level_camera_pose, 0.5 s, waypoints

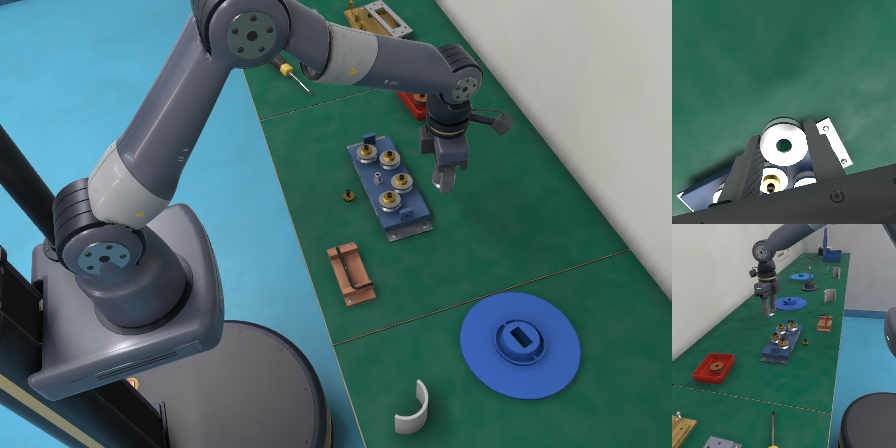R 118 759 679, 0 100 0, 6 1 -100, 38. Base. Camera 844, -8 79 61, 100 10 0
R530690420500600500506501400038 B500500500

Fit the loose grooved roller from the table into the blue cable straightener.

R504691432499600500526501403033
